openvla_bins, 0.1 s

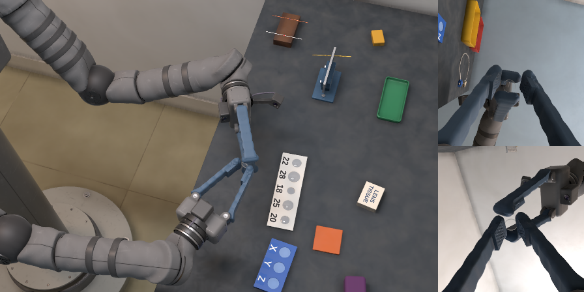R 48 49 1337, 59 -71 38, -81 -49 33, 14. L 64 32 1344, 14 84 -53, -3 -53 -85, 28. Camera 2169, -5 -50 -86

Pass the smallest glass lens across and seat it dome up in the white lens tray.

128 128 128 128 128 128 24 128 128 128 128 128 128 29
